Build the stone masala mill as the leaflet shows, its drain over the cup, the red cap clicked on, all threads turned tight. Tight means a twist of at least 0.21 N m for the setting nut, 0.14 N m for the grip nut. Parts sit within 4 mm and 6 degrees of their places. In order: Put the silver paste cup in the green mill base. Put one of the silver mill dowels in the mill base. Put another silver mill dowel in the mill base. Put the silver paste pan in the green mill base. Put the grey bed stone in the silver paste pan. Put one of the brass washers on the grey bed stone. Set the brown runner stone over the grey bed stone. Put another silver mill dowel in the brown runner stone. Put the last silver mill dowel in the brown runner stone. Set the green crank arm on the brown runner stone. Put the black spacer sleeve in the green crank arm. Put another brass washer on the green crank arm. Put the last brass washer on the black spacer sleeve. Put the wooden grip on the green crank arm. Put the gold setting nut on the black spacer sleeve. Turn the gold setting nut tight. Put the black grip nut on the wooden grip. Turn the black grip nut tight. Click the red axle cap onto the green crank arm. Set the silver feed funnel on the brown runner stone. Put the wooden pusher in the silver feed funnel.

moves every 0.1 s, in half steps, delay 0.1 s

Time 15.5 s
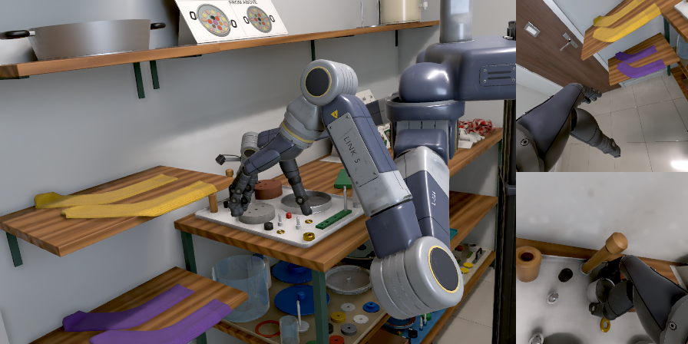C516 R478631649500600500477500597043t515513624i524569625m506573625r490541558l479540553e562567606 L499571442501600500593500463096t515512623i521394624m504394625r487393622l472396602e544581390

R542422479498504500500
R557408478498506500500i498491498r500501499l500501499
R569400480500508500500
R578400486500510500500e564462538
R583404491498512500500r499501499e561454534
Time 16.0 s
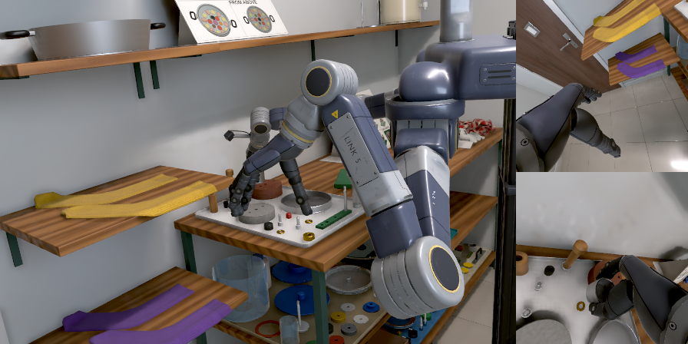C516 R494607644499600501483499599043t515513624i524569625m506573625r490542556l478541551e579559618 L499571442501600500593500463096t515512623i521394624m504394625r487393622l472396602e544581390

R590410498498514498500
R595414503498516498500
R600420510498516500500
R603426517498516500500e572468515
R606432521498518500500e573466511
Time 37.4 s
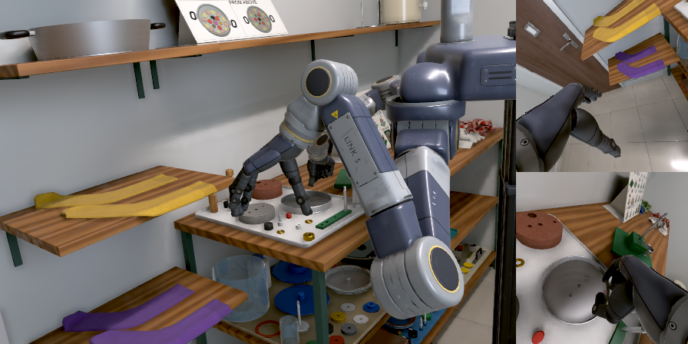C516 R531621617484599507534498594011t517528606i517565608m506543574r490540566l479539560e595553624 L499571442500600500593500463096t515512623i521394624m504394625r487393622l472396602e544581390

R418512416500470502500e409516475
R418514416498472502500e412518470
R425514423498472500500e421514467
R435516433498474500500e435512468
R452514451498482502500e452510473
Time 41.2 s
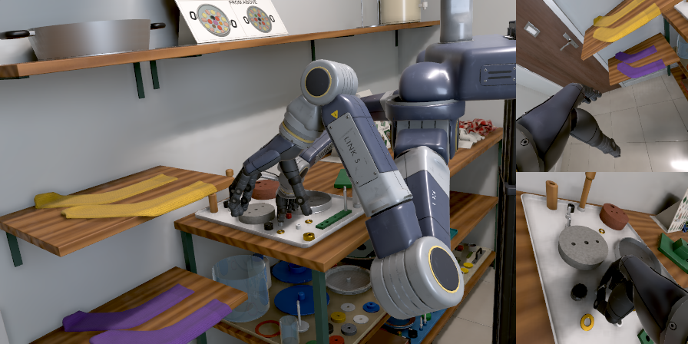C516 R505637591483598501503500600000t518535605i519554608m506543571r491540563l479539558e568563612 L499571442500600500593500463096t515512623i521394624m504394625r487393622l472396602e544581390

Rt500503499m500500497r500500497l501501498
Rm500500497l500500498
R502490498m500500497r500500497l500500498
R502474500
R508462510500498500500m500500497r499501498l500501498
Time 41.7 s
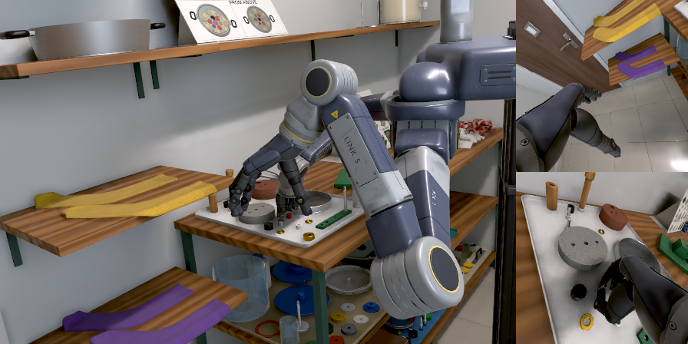C516 R505634591483598501503500600000t518535606i519554608m506544566r491540559l479540554e568562612 L499571442501600500593500463096t515512623i521394624m504394625r487393622l472396602e544581390

R520456524500492500500
R535450543500488500500e554454536
R548444562500482500500t500504499i500496498m500501500r500502499l500501499
R557440576500480500500
R562438583500480500500e622440532
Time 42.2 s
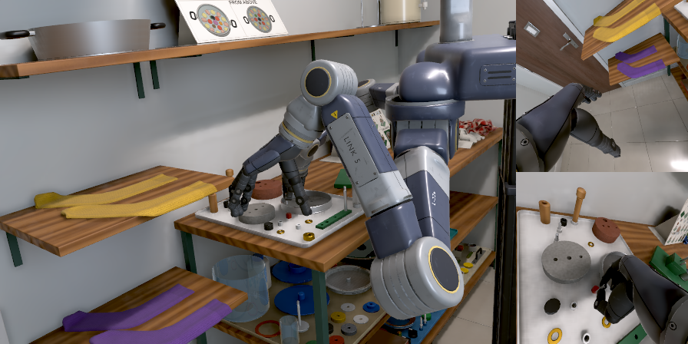C516 R516619606483599498489500599000t517535606i519554608m506544565r490542557l478542552e587550622 L499571442501600500593500463096t515512623i521394624m504394625r487393622l472396602e544581390

R564438583502478500500e630436522
R564440583502480500500e629442505
R564442583500480500500e632452492
R564444583500480500500e628456479
R568446584502480502500e620456465
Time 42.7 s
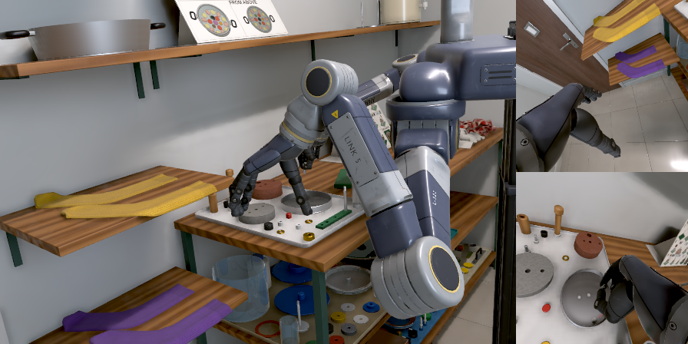C516 R534603629483599496469499595000t517535606i519554608m506544565r490542557l478542552e623535622 L499571442500600500593500463096t515512623i521394624m504394625r487393622l472396602e544581390

R568446584502480502500e610462457
R568446586502480500500e591472456
R568450586500480500500e583496458
R570454586500480500500e572524464
R572456586502478500500
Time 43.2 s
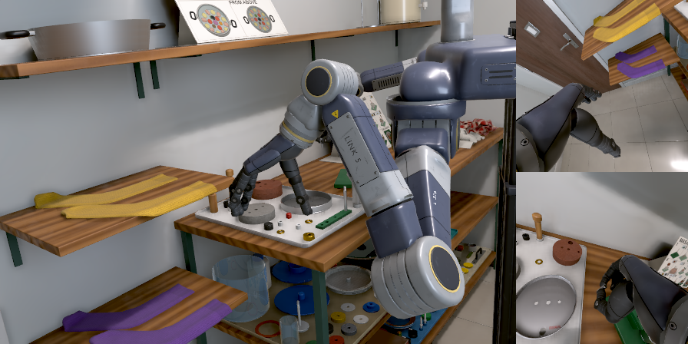C516 R553589653484598493452498588000t517535606i519554608m506544565r490542557l478542552e648531611 L499571442500600500593500463096t515512623i521394624m504394625r487393622l472396602e544581390

R571460588502478500500
R571462588502478500500
R574468587502476500500e513536496
R576474585502476500500e499534506
R578482585502474500500e485534516
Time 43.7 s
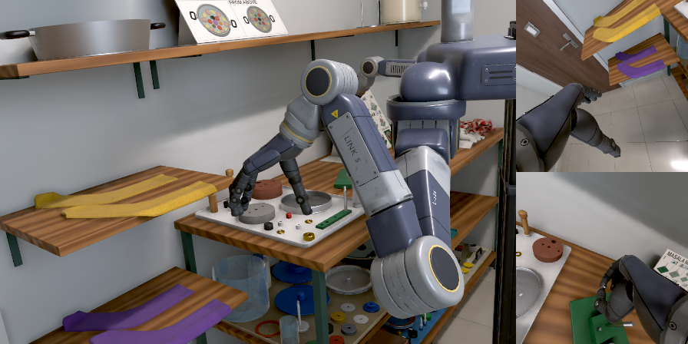C516 R571581675484598491436497577000t517535606i519554608m506544565r490542557l478542552e654541608 L499571442500600500593500463096t515512623i521394624m504394625r487393622l472396602e543581390

R580494586502472500500e471532523
R579514581502472500500e458532531
R575542569502474500500e454532530
R562570548502476500500e457534523
R545594520504482501500
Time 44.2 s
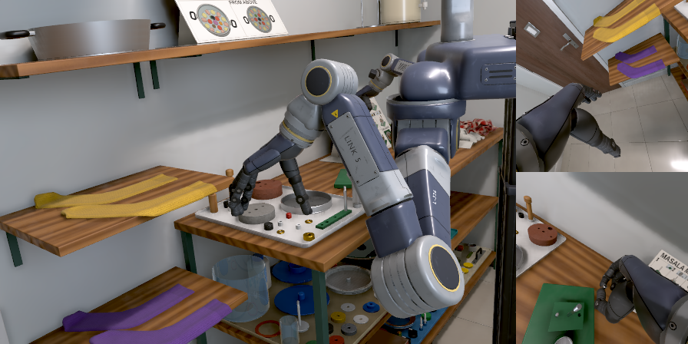C516 R591592696486598488418495557000t517535606i519554608m506544565r490542557l478542552e643550616 L499571442500600500593500463096t515512623i521394624m504394625r487393622l472396602e544581390

R525604496502488500500
R511602482502494498500
R502588476502498498500e515548484
R500564480e513534486
R501542486e508522489
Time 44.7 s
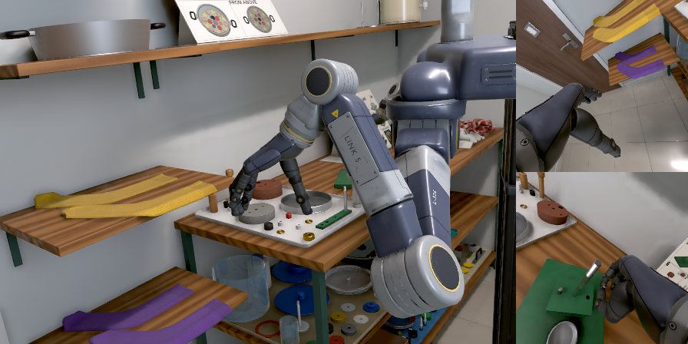C516 R593616692486598488415495553000t517535606i519554608m506544565r490542557l478542552e644564613 L499571442500600500593500463096t515512623i521394624m504394625r487393622l472396602e544581390

R501530492
R503520496
hold
hold
hold
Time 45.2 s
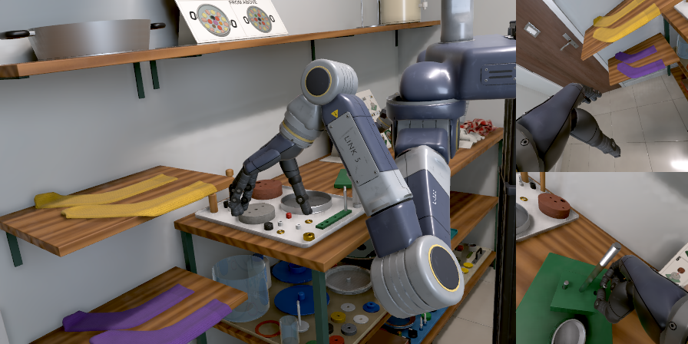C516 R593619691486598488416495553000t517535606i519554608m506544565r490542557l478542552e644566612 L499571442500600500593500463096t515512623i521394624m504394625r487393622l472396602e543581390

hold
R500498498
R501496496
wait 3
R501502496
R503506494
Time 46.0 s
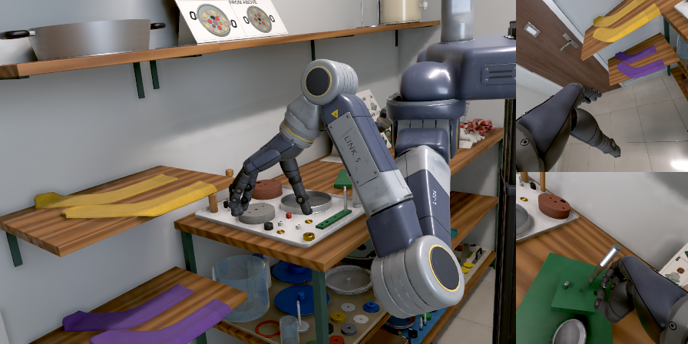C516 R593619691486598488416495553000t517535606i519554608m506544565r490542557l478542552e645566612 L499571442500600500593500463096t515512623i521394624m504394625r487393622l472396602e543581390

hold
hold
hold
R500502498
R501506496
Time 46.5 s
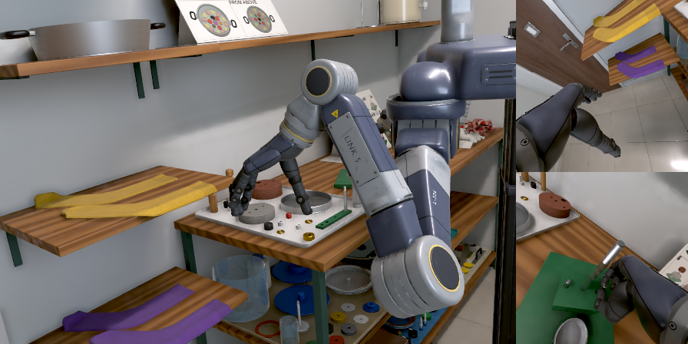C516 R594621691486598488416495553000t517535606i519554608m506544565r490542557l478542552e645567611 L499571442500600500593500463096t515512623i521394624m504394625r487393622l472396602e543581390

R501508496
R502508498
R502506498
hold
hold
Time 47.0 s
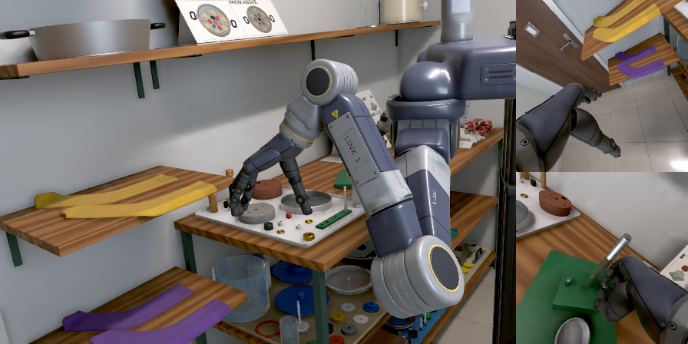C516 R593623690486598488416495553000t517535606i519554608m506544565r490542557l478542552e644568611 L499571442500600500593500463096t515512623i521394624m504394625r487393622l472396602e544581390

R502504498
R502510498
hold
hold
hold
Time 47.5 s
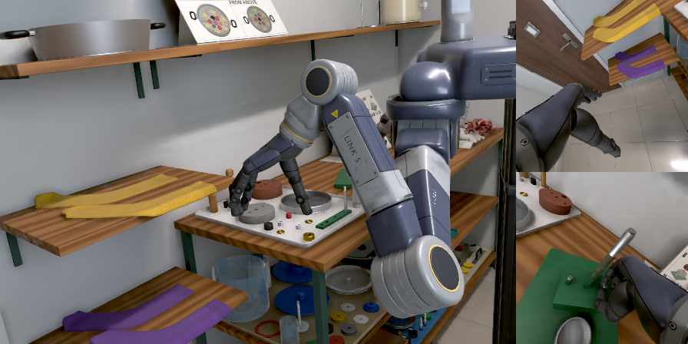C516 R594624691486598488416495553000t517535606i519554608m506544565r490542557l478542552e644569611 L499571442500600500593500463096t515512623i521394624m504394625r487393622l472396602e543581390

R502498498500498500500t500501500i500497499
Rt500500499i500499500
Rt500499500i500502500
R500498498500502500500t500497500i500503500
Rt500496501i499504499
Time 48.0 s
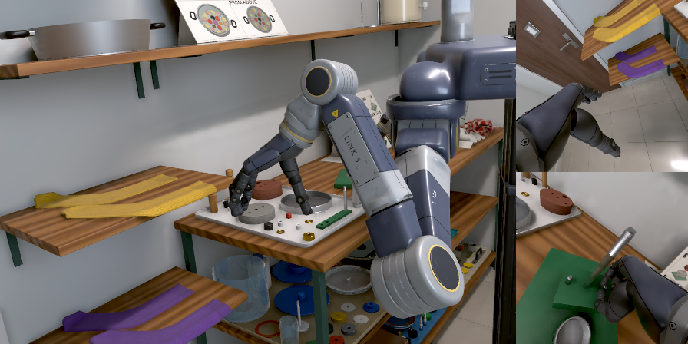C516 R594624691486598488415495553001t517534606i519556608m506545565r490542557l478542552e644569612 L499571442500600500593500463096t515512623i521394624m504394625r487393622l472396602e543581390

R501498496500498500500t500494500i499508499m500499502r500500502l500500501
R503498496500500500500t500498500m500499505r500500503l501498503
R502494498m500500506r500500504l500499502
R502480498i500501500m500500506r500498505l501498503
R500462498m500500504l501498503
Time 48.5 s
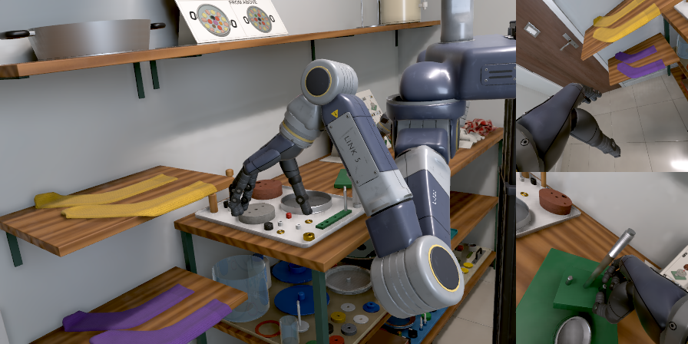C516 R594621690487598488416495553009t517530606i518564608m506544572r490541563l479539556e644568611 L499571442500600500593500463096t515512623i521394624m504394625r487393622l472396602e543581390

R500456498r500498503
R500460498m500500501r500500502l500500502e508478501
R502476498m500500501r500500502e506482501
hold
Rl500500501
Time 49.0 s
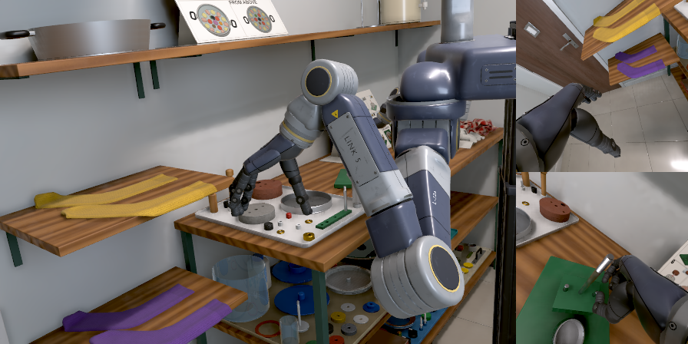C516 R594615690487598488416495553009t517530606i518564608m506543574r490540566l479539559e646564612 L499571442500600500593500463096t515512623i521394624m504394625r487393622l472396602e543581390

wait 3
Rt500500501i500501502m500500501
Rt501493509i499509511m499499510r500500503l500500501
Rt501480517i500525518m498511532r499501524l502496512
Rt501467515i501533513m498540546r496526550l499510539
Rt498470507i504526504m498560536r496552550l494542546
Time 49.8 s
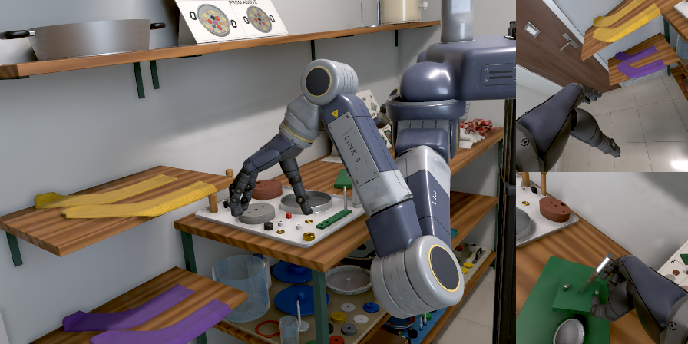C516 R594615690487598488416495553049t518509623i517590626m504556610r489543596l480536578e646564612 L499571442500600500593500463096t515512623i521394624m504394625r487393622l472396602e543581390

Rt498480500m500549516r498562526l491563527
Rt497491499i502507499m500522502l495549504
Rt498495499m500508500r501519498l499526494
Rl500510496
Rm500503500l500505497
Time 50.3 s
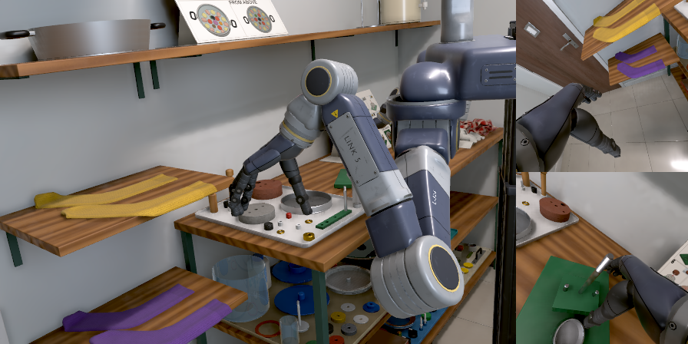C516 R594615690487598488416495553096t515488623i521605625m504605626r487607622l472602603e646564612 L499571442500600500593500463096t515512623i521394624m504394625r487393622l472396602e543581390

Rl500502499
R501486496t500513502i500491501m500492500r500491500l500493504
R499464496500498500500t500516502i500488501m500488500r500488500
R495436495t500514501i501488500m500489500r500490499l501492504
R489408492500498498500t500509499i501491499m500489499r500490499l501491504
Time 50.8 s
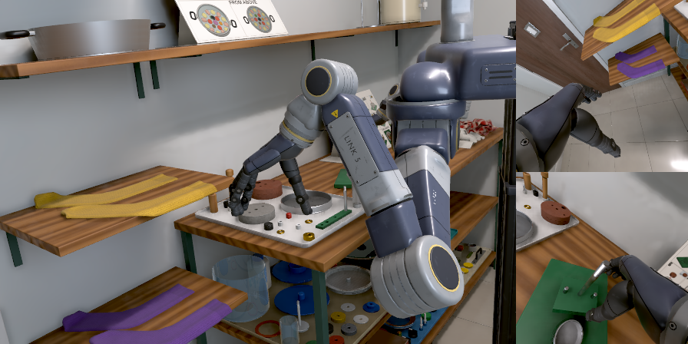C516 R593608690487598488415495553075t515503625i521592626m504595626r487596622l472596606e647561612 L499571442500600500593500463096t515512623i521394624m504394625r487393622l472396602e543581390

R481392484501496496500t500509500i500490500m500489500r500489500l500490503e507440505
R468386476501494494500t500511500i500488500m500488500r500488500l500489502e503434505
R450396464499492492500t500511500i500488500m500488500r500488500l500488500e495440507
R430416451498490489500t500509500i500488500m500488500r500488500l500490500e486446508
R413446439498486489500t500509500i500488500m500488500r500488500l500490500e480456511
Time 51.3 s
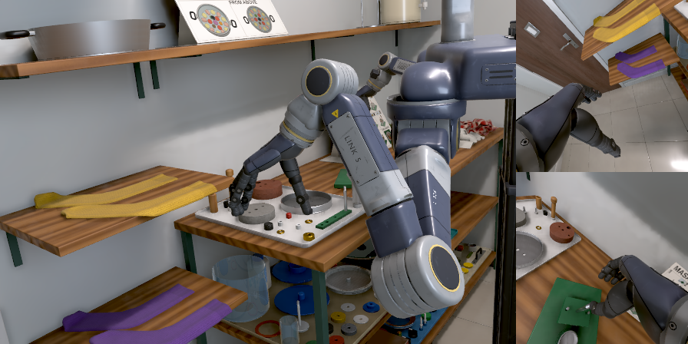C516 R581580682494599487412501547042t515518625i521574625m504576625r487577622l472578609e646545614 L499571442500600500593500463096t515512623i521394624m504394625r487393622l472396602e543581390

R402478433500486488500t500510500i500495500m500488500r500488500l500489500e473470515
R398504433500486488500t500509500i500494500m500494500r500495500l500496500e469480515
R398524433500486490500t500505500m500496500r500496500l500496500e462488517
R403540431500486490500t500503499
R406548434502488490500
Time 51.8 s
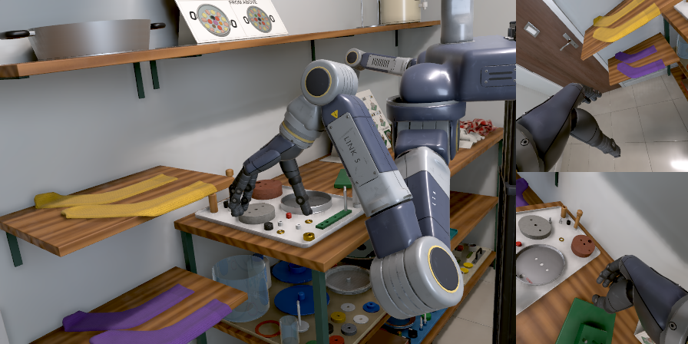C516 R554583664508599488407512535021t515529625i521564626m504565626r487566622l472568610e637540618 L499571442500600500593500463096t515512623i521394624m504394625r487393622l472396602e543581390

R410556437502488490500
R412562439502488490500e437506521
R415568440502488490500
R417570442502488490500
R417572442504488491500
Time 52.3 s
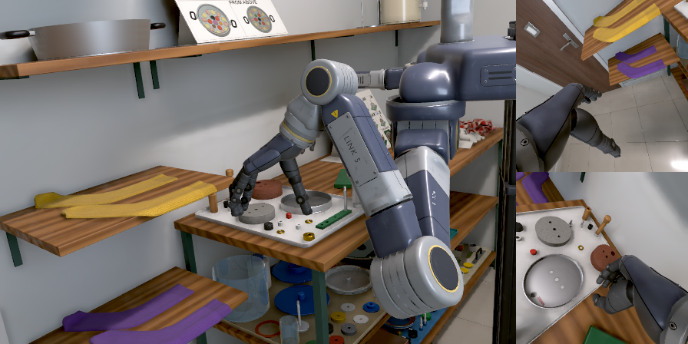C516 R527603646520597491405522523019t515530624i521564626m504565626r487565622l472567610e619544624 L499571442500600500593500463096t515512623i521394624m504394625r487393622l472396602e543581390

R421576445504488491500e419524508
R426576448503490492500e418522501
R433572453503490492500
R450562462503492494500
R468546474500496498500
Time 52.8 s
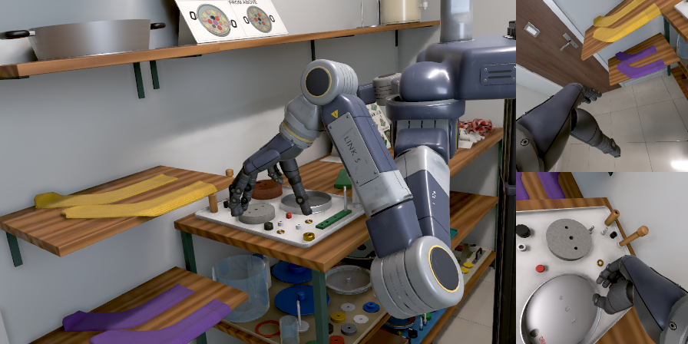C516 R510621635528596495405529515019t515530624i521564626m504565626r487565622l472567610e597551624 L499571442500600500593500463096t515512623i521394624m504394625r487393622l472396602e544581390

R482528487500498500500
hold
hold
hold
hold
R502516498
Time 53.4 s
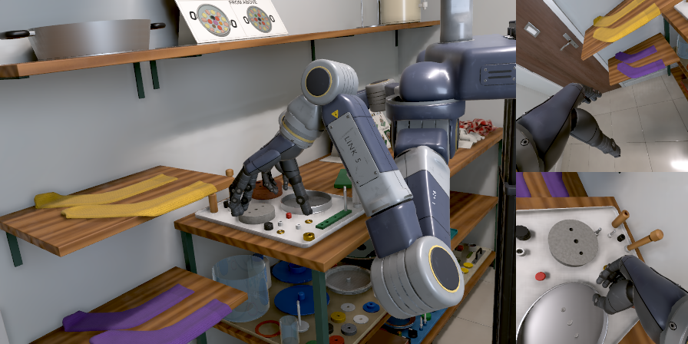C516 R508625633528596495405529515019t515530624i521564626m504565626r487565622l472567610e594553623 L499571442500600500593500463096t515512623i521394624m504394625r487393622l472396602e544581390

R502532498
R502536498500498500500e494516497
R502532500e494512497
R502528498
R502526498
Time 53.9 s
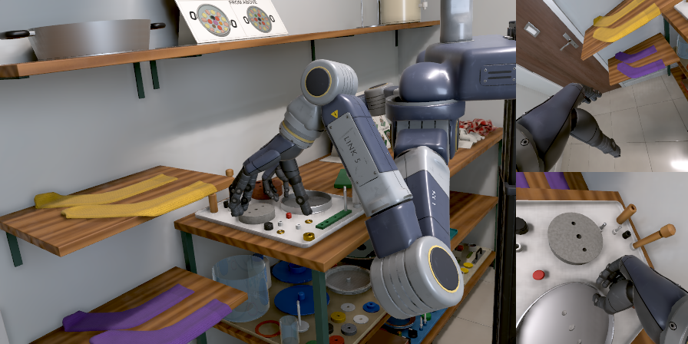C516 R508634633528596496405529514019t515530624i521564626m504565626r487565622l472567610e593558623 L499571442500600500593500463096t515512623i521394624m504394625r487393622l472396602e544581390

R502516500
R502504500
hold
Rt500502501i500495500m500495500r500496500l500495500
Rt500503501m500494500r500495500l500494500
Rt500504500i500494500m500494500r500495500l500494499
